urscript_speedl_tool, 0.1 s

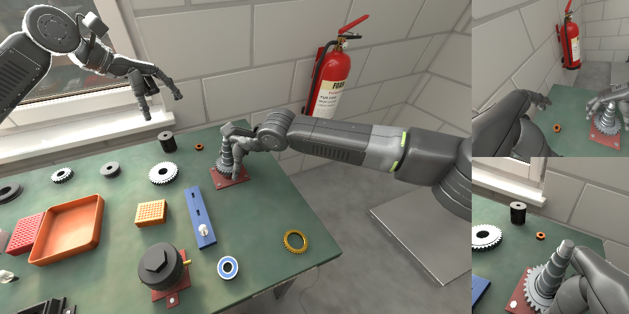R -36 424 398, -35 93 -12, -31 0 95, 96, tips 15 -9 124, 24 103 125, 6 103 125, -10 41 61, -21 39 55. L -197 245 442, 33 93 -17, -45 0 -89, 96, tips 15 9 124, 24 -103 125, 6 -102 126, -10 -41 66, -21 -39 60. Base. Head 10 32. Camera 478, -3 71 71, 100 4 0

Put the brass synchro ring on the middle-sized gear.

speedl(in_tool([0.000, -0.002, -0.078, 0.00, 0.00, 0.00]), a=5) # right
rq_move(0) # right
set_thumb([0.000, 0.000, 0.000]) # right
set_index([0.000, 0.000, 0.000]) # right
set_middle([0.000, 0.000, 0.000]) # right
set_ring([0.000, 0.000, 0.000]) # right
set_little([-0.005, 0.001, 0.015]) # right
speedl(in_tool([-0.060, 0.047, -0.005, 0.04, 0.01, -0.12]), a=5) # left
rq_move(14) # left
set_thumb([0.000, -0.051, 0.010]) # left
set_index([-0.005, 0.025, 0.005]) # left
set_middle([0.000, 0.021, 0.000]) # left
set_ring([0.000, 0.000, 0.000]) # left
set_little([0.000, 0.000, 0.000]) # left
set_base([0.000, 0.000, 0.00])
set_head([0.00, 0.00])
